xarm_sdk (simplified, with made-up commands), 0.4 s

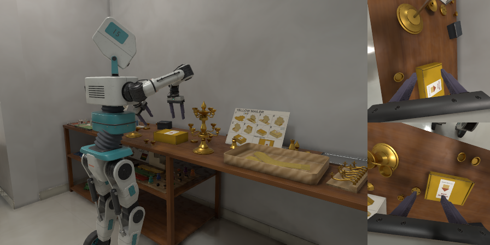R 534 -120 211, 24 2 -97, -9 100 0, 80. L 439 113 180, 64 5 -76, 76 6 64, 80. Base. Camera -832 -1287 483, 76 62 -17, 63 -78 0
right.set_servo_cartesian([533.7, -119.5, 211.4, 179.8, 14.0, -175.0])
right.set_gripper_position(534)
left.set_servo_cartesian([438.5, 112.6, 179.8, 139.9, 0.0, 94.8])
left.set_gripper_position(532)
base.move(0.0, 0.0, 0.0)

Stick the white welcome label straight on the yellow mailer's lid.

finish()
